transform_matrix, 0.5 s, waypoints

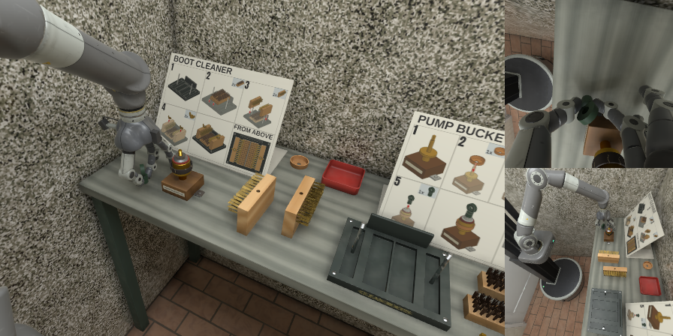R 570 310 45, 0 0 -100, 99 14 0, 14, tips 0 -23 174, 30 95 176, 0 15 177, -30 95 176. Base. Camera 106 -239 586, 72 35 -60, 47 -88 6
matrix: -0.144 0.990 -0.005 0.570 0.990 0.144 -0.001 0.310 0.000 -0.005 -1.000 0.045; gripper: 0.014; thumb: 0.000 -0.023 0.174; index: 0.030 0.095 0.176; middle: 0.000 0.015 0.177; ring: -0.030 0.095 0.176
base: 0.000 0.000 0.000

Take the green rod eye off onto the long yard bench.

matrix: -0.146 0.989 -0.001 0.570 0.989 0.146 0.001 0.310 0.001 -0.001 -1.000 0.023; gripper: 0.000; thumb: 0.000 -0.003 0.166; middle: 0.000 -0.021 0.158
